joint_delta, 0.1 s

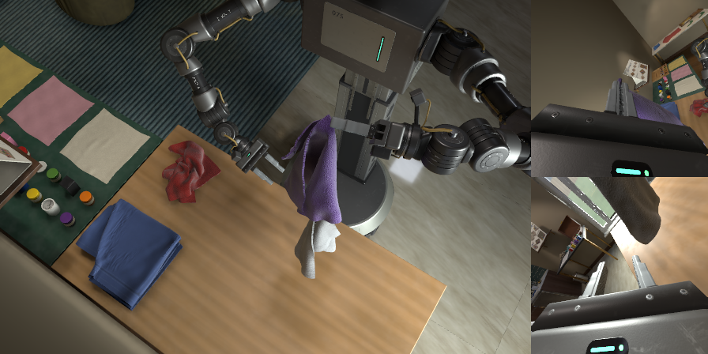R joints 70 38 -124 98 13 18 -89, 463 -62 1020, 7 93 -35, 82 -25 -51, 45. L joints 107 52 -71 96 -21 29 48, 576 159 1652, 30 -95 5, -47 -19 -86, 3. Torso joints 934. Base. Camera 1091 356 2482, -37 -27 -89, -54 84 -3

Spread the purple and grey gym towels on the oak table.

L507486488465505562429497 B500500500
